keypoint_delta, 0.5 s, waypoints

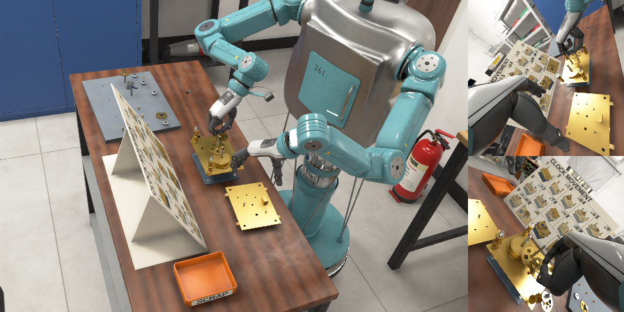R 69 933 1094, -2 100 -5, -79 -5 -61, 0, tips 18 36 106, 19 52 108, 7 45 63. L 167 860 865, 0 100 0, 92 0 -39, 96, tips 15 12 123, 21 -106 124, 4 -106 125. Base. Camera 1892, 8 68 73, 99 -12 0

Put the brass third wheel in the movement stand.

R500502498t501505498i501495498m500500500 B500500500
